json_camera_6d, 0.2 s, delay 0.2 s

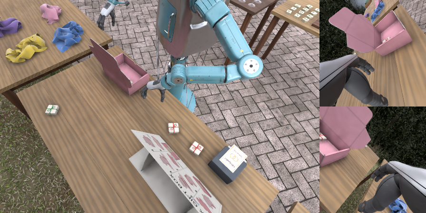R -338 -524 1203, -14 63 76, -65 52 -55, 72, tips 15 3 124, 21 90 126, 4 91 125. L -32 -47 957, -8 65 75, 96 26 -12, 76, tips 15 -1 125, 21 -92 126, 4 -93 125. Base. Camera 1669, 4 -55 -83
{"right": {"position": [-0.338, -0.524, 1.203], "rotation": [0.745, 0.573, -0.341, -0.653, 0.520, -0.551], "gripper": 0.072, "thumb": [0.015, 0.003, 0.124], "index": [0.021, 0.090, 0.126], "middle": [0.004, 0.091, 0.125]}, "left": {"position": [-0.032, -0.047, 0.957], "rotation": [0.276, -0.709, 0.649, 0.957, 0.262, -0.121], "gripper": 0.076, "thumb": [0.015, -0.001, 0.125], "index": [0.021, -0.092, 0.126], "middle": [0.004, -0.093, 0.125]}, "base": [0.000, 0.000, 0.000]}

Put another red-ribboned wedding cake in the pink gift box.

{"right": {"position": [-0.338, -0.524, 1.203], "rotation": [0.745, 0.574, -0.341, -0.653, 0.521, -0.550], "gripper": 0.072, "thumb": [0.015, 0.003, 0.124], "index": [0.021, 0.090, 0.125], "middle": [0.004, 0.090, 0.125]}, "left": {"position": [0.035, 0.019, 0.922], "rotation": [0.080, -0.745, 0.663, 0.995, 0.097, -0.011], "gripper": 0.076, "thumb": [0.015, -0.001, 0.125], "index": [0.021, -0.093, 0.126], "middle": [0.004, -0.093, 0.125]}, "base": [0.000, 0.000, 0.000]}
